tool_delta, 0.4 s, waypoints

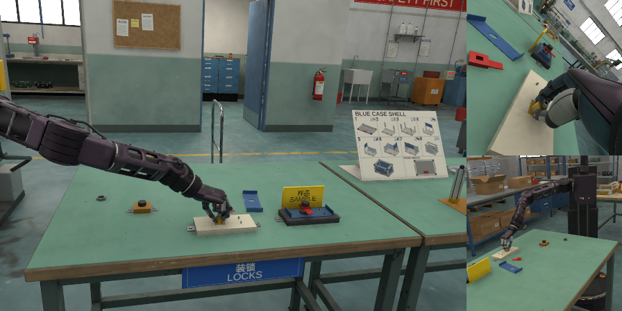R -16 470 918, 23 97 7, 96 -24 14, 11, tips 12 27 104, 20 49 106, 6 51 105, -9 36 47, -18 35 43. Base. Camera 504, 2 30 95, 100 -5 0

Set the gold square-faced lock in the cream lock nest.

R500500501500500500499t500499500i500501500m500501500r500500500l501499500 B500500500
